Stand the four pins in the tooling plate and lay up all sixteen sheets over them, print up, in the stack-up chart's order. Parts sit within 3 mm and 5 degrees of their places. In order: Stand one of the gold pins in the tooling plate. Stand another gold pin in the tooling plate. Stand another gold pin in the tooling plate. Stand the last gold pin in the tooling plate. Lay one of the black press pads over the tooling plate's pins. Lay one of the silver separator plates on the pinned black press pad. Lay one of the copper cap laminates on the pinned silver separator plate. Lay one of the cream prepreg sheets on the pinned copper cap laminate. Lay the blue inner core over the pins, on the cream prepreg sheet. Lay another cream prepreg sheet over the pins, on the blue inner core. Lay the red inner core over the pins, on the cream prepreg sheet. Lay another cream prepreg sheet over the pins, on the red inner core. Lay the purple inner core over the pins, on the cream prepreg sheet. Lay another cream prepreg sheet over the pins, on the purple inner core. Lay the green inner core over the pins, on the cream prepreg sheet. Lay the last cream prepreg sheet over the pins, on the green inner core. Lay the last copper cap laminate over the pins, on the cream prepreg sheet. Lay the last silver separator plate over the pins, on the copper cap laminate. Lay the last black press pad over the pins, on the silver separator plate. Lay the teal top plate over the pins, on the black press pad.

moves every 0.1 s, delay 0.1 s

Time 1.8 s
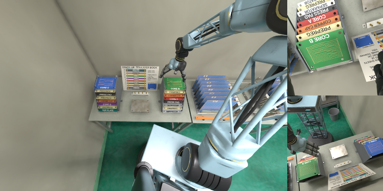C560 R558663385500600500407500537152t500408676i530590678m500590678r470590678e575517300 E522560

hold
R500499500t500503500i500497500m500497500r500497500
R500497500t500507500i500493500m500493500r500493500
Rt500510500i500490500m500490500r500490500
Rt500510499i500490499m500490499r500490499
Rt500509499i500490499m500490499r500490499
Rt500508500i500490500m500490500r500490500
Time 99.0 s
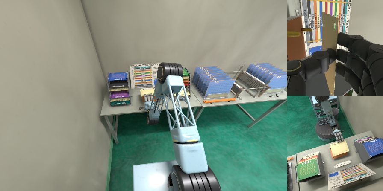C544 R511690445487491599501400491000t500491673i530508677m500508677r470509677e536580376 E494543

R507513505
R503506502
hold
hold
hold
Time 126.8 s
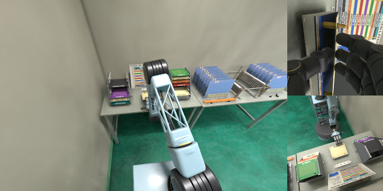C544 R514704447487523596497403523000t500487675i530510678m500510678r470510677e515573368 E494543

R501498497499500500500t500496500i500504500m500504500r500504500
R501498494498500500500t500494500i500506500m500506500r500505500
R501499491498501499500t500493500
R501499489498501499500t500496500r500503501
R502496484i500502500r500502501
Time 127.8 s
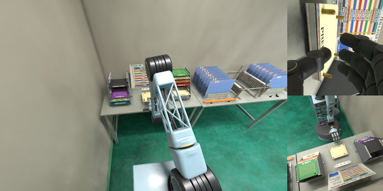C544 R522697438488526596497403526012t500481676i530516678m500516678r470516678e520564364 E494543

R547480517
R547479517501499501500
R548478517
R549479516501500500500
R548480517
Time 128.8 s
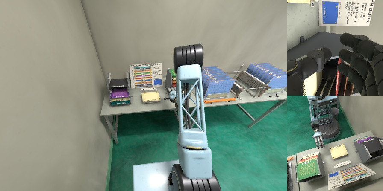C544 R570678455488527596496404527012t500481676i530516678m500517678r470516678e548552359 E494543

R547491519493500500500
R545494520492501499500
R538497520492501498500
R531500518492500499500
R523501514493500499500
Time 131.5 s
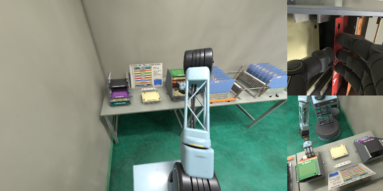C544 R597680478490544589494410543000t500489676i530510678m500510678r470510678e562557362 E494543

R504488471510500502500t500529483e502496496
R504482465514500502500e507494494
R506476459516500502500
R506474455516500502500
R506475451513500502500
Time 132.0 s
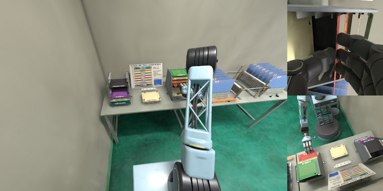C544 R598672463489526596497403525000t500492675i530510677m500510678r470510678e564553359 E494543

R506480449509499502500t500525485i500485493m500483492r500483492
R504487451506499501500
R499493457
R486500469
R472503479502499501500e490500503
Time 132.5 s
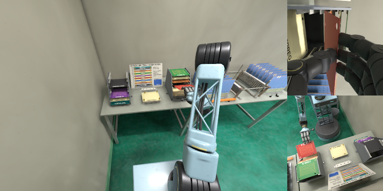C544 R600663439489512599499401512000t500492674i530510678m500510678r470510678e570547352 E494543

R457508486503499501500e483504508
R449511489e479506510
R446511490502500500500
R445511490502500500500
R445513491502500500500
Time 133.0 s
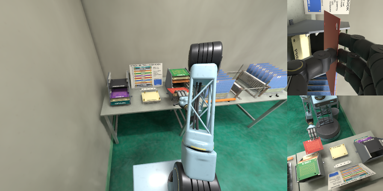C544 R576668430488509599499400509000t500492674i530510678m500510678r470510678e559549356 E494543

R445513493503500500500t500524486i500484492
R445514498503499500500
R446516503503499501500
R448519510504500501500
R450521516505500501500
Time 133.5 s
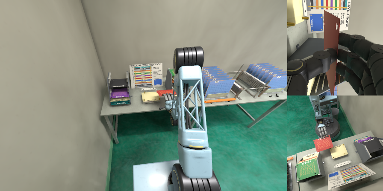C544 R548675429488504599500400504000t500492674i530510677m500510678r470510678e545559364 E494543

R452522522506500500500
R455522525506500500500
R456522526505500501500
R459521526505500501500
R465519522505499500500t500523487i500483492m500482491
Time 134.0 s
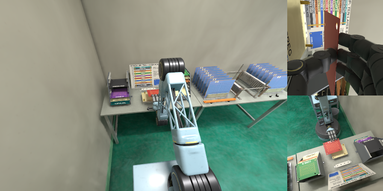C544 R526686439488496599501400496000t500492674i530510677m500510678r470510678e535573372 E494543

R472517517504499500500
R483514511
R491511506
R497506502500500500500
hold
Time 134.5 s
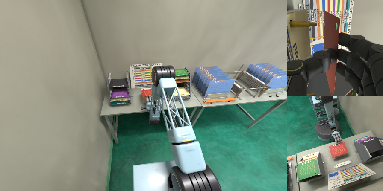C544 R514694447488490599502400490000t500492674i530510677m500510678r470510678e528585377 E494543

hold
hold
hold
R501506500
R501511500500501499500
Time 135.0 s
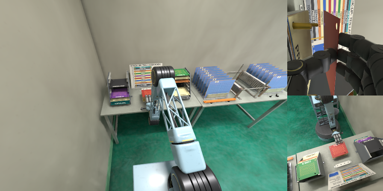C544 R513695447488490599502400490000t500492674i530510677m500510678r470510678e527585377 E494543

R500513500
R499509499499501499500
R500507499498500499500t500522488r500482492
R501506499497500499500
R501504499496500500500
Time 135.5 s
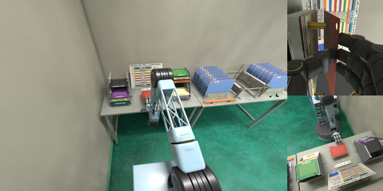C544 R514700447489493599500400493000t500492674i530510677m500509678r470509678e527589378 E494543

R500502499495500500500
R500502499494500499500
R500502499494500499500
R500502499494500500500
R500502499494500500500
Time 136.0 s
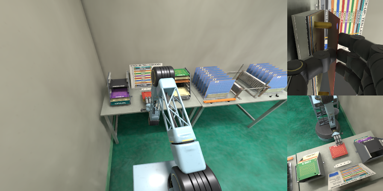C544 R514702447489503599499400503000t500492674i530510677m500509678r470509678e528584377 E494543

R500502499494500499500
R500502499494500499500
R501502499494500499500
R501501499495500499500
R500500499495500499500
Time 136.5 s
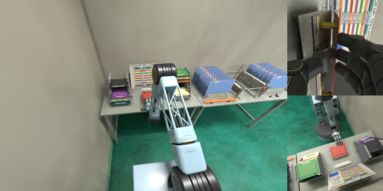C544 R514703447489512599498401512000t500491675i530510677m500509678r470509678e528579375 E494543

R500500499495500500500
R500500499495500500500
R501500500495500499500
R500500500495500499500
R500500499495500499500
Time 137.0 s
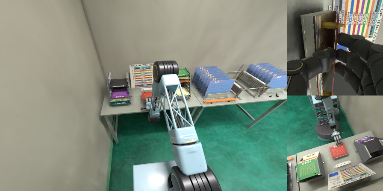C544 R514704447489519598497402519000t500491675i530510677m500509678r470509678e529575373 E494543

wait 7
Rt500523488i500482491m500482491r500484492
hold
hold
hold
hold
hold
R501499499t500520490i500485493m500485493r500486493
Rt500509496i500494497m500494497r500494497
Rt500499500i500501500m500501500r500501500
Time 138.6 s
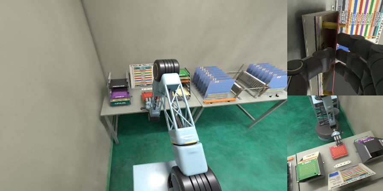C544 R514704447489522597497403522000t500491675i530509677m500509678r470509678e529573371 E494543

R500499499
R500498499t500499500
Ri500501500m500501500r500501500
R501499497499500501500t500498500i500502500m500502500r500502500
R501499495498499501500t500494500i500506500m500506500r500506500
R502499492498499500500t500492499m500505500
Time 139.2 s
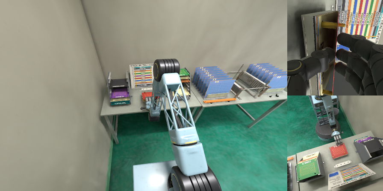C544 R514703446489523597497403523000t500488676i530512678m500512678r470511678e529572371 E494543

R502499490498499500500t500492499i500504500
R502497486498499500500i500501500
R504494482t500498500
R509489484t500501501
R516484490t500502501
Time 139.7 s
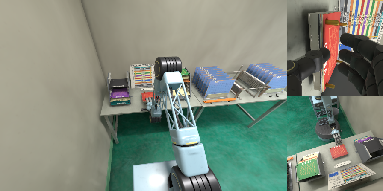C544 R515702439487526596497404526014t500479675i530517678m500516678r470516678e531567369 E494543

R526477503501500500500
R533474513501500500500
R538472520
R541471521501500500500
R541470521
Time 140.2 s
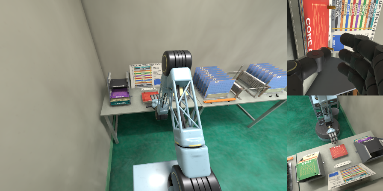C544 R528691442488525596497403525012t500481676i530517678m500516678r470516678e539558363 E494543

R541471521501500500500
R541471521
R542472521
R543473522
R543474522499500500500
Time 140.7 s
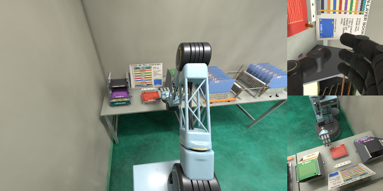C544 R550676453488524596497403524012t500481676i530517678m500516678r470516678e552548355 E494543

R544477522498500500500
R544478522497500500500
R545480523496500500500
R545483524495501499500
R544487524493501499500
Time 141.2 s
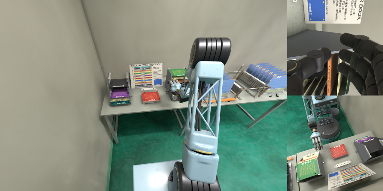C544 R572664465487528595497404527012t500481676i530517678m500516678r470516678e563542349 E494543

R541492523492500499500
R537496521492500499500
R532500519492500499500
R522501515493500499500
R514500510496500499500
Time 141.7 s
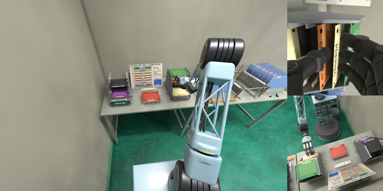C544 R594661478488541590495409541012t500481676i530517678m500516678r470516678e574543347 E494543

R507500504
R502500501499500500500
hold
hold
R498503506
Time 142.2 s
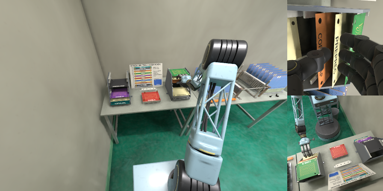C544 R597661480488544589494410544012t500481676i530517678m500516678r470516678e575543347 E494543

R498506512
R497508517500501500500
R497508517
R497506515
R499505511t500502500m500498500r500498500
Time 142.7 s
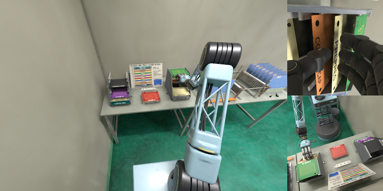C544 R595664486489544589495410544012t500481676i530517678m500516678r470516678e575549352 E494543

R500502507t500505500i500496501m500495500r500495500
R499502503t500505500m500495500r500495500
Rt500505500i500496500m500495500r500495500
Rt500505500i500494500m500494500r500495500
Rt500505500i500494500m500499500r500499500
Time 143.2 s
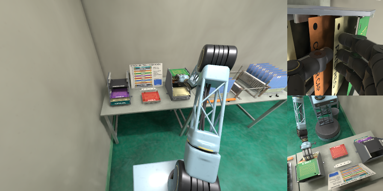C544 R595665489489544589495410544003t500485676i530513678m500512678r470512678e575550353 E494543

Rt500500499
R500500500499500500500t500512495i500495497m500493497r500493497
Rt500522488i500489494m500486494r500486494
R500500499500500500500t500531482i500485492m500482492r500482492
R501497491503500500500
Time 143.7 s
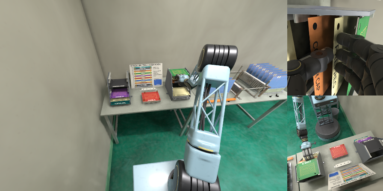C544 R595665489489544589495410544000t500487676i530510678m500510678r470510678e575550353 E494543

R502494481506500501500t500529483
R504487470511500501500
R505481464515500502500t500528484e501489489
R505475458516500502500
R506473454515500502500
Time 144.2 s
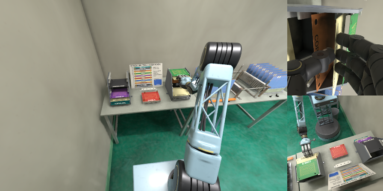C544 R596660478489530595496405530000t500490674i530509677m500509678r470509678e575546350 E494543

R507475450512500502500
R506482448509499501500t500524486i500485493m500483492r500483492
R502488451506499501500
R497494457
R484501468502499500500
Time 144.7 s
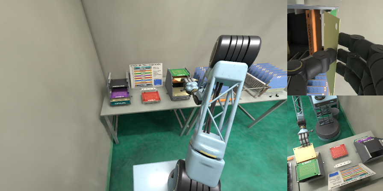C544 R599649453489512599499401512000t500492674i530510678m500509678r470509678e578538340 E494543

R469507477502499500500
R455513484
R449516486502500500500
R447516486502500500500
R446517486502500500500
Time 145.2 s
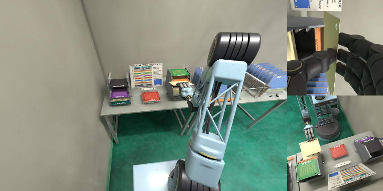C544 R583653441488510599499400510000t500492674i530510678m500509678r470509678e573537340 E494543

R446517487502500500500
R446519489503499500500
R448521494503499501500
R449524498503500501500
R449527503504500500500
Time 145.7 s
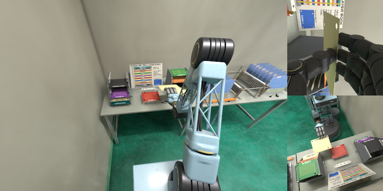C544 R555663435488506599500400506000t500492674i530510678m500509678r470509678e563544350 E494543

R451530508505500500500t500523487i500484492
R455533513506500501500
R457534516506500501500
R458534518506500501500
R459533518505500500500
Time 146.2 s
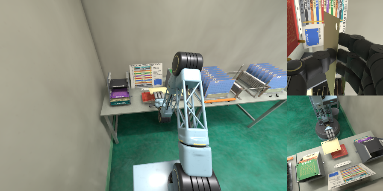C544 R530678440488498599501400498000t500492674i530509678m500509678r470509678e551565368 E494543

R465530515504500500500
R472525512504499500500
R483518507
R491514504
hold
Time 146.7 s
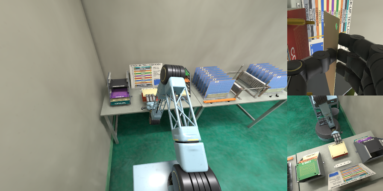C544 R514693447488490599501400491000t500492674i530509678m500509678r470509678e541585378 E494543

R499502500500500500500t500522488i500483492m500482492
hold
hold
R500506501
R500511501500500499500
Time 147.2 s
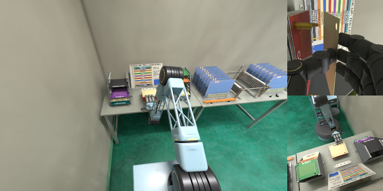C544 R513695447488490599501400490000t500492674i530509678m500509678r470509678e540587380 E494543

R500512501
R500509500499500499500
R501507499497501499500
R501506499496501500500
R500504500496500500500
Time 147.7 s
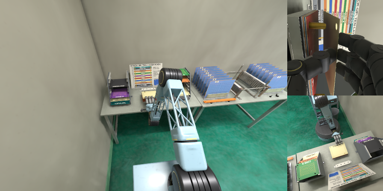C544 R513700447488494599500400494000t500492674i530509678m500509678r470509678e540590380 E494543

R500503500495500499500
R500502499495500499500
R500502498495500499500
R500502499494500500500
R500502498494500500500
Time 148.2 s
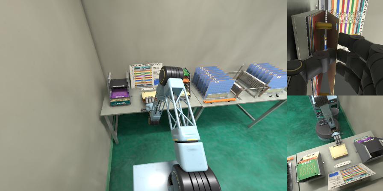C544 R513702447488503599499400502000t500491674i530509678m500509678r470509678e540586379 E494543

R500502498494500499500
R500502499494500499500
R500501499494500499500
R501501499495500499500
R501500499495500499500
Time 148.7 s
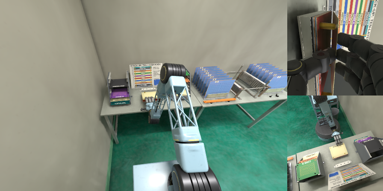C544 R513703447488511599498401511000t500491674i530509677m500509678r470509678e541581377 E494543

R500500499495501500500
R500500499495501500500
R500501500494500499500
R500499500495500499500
R501499500496500499500
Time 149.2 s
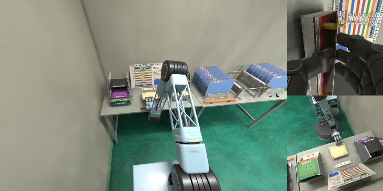C544 R513703447489519597497402519000t500491674i530509677m500509678r470509678e541577375 E494543

R500500499497500500500
R500500499t500522489m500482491
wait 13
Rt500521490i500485493m500484492r500485493
R501499499t500510496i500493497m500493497r500493497
Rt500499500i500501500m500501500r500501500
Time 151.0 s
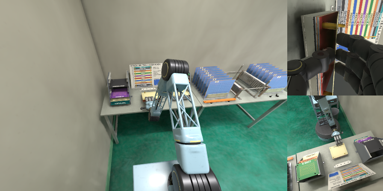C544 R513704447489522597497402522000t500490675i530509677m500508678r470508678e542574374 E494543

R500498500
R500498500
R500498499t500500499i500500499m500500499r500500499
R501499496498500500500t500499500i500502500m500502500r500502500
R501499493t500495500i500506500m500507500r500506500
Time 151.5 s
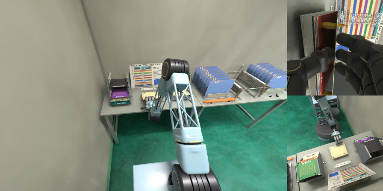C544 R513703447489523597497403522000t500488675i530511677m500510678r470510678e542573373 E494543

R501499489497499501500t500493500m500506500
R501499487
R502496483t500497500
R498493479
R487490481
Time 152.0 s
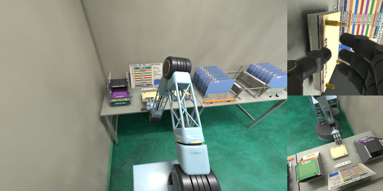C544 R514702440488526596497403526012t500481675i530516678m500516678r470516678e543570371 E494543

R474490486501500500500
R459491491
R449491495501500500500
R444490497
R443491498
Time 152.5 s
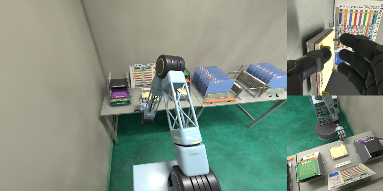C544 R496697434487525596497403525012t500481675i530516678m500517678r470516678e533567369 E494543

R444492498499501500500e471498493
R443492497498500500500e473497492
R444492497498500500500e474497491
R443492498497500499500
R444493497496500499500
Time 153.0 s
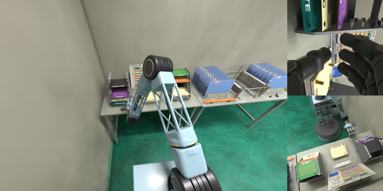C544 R466693433488527596497404527012t500481675i530516678m500517678r470516678e517566365 E494543

R444492498496500500500
R446494500495500500500
R448497504493499499500e483501494
R456499507492499499500
R463500509492500499500
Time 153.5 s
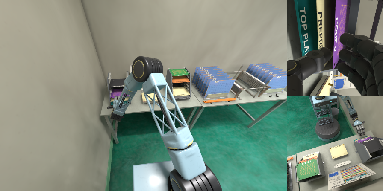C544 R436691433488537592496407537012t500481675i530516678m500517678r470516678e504565359 E494543

R473501509493500500500
R482501506495499500500
R493500503497499500500
R498499501
hold
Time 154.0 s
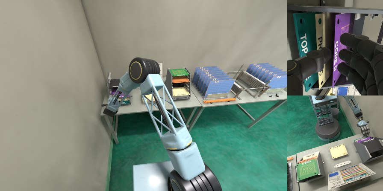C544 R427691436489544589495410544012t500481675i530516678m500517678r470516678e501566359 E494543

hold
hold
hold
R500503507
R499506513
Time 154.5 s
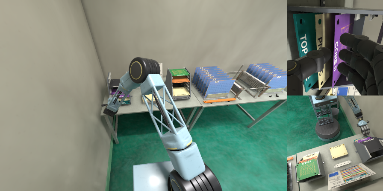C544 R427691437488544589495410544012t500481675i530516678m500517678r470516678e501566359 E494543

R499509518
R498509518
R499507515
R499504511t500501500i500499500m500499500r500499500
R500502506500500500500t500504500i500496500m500495500r500495500
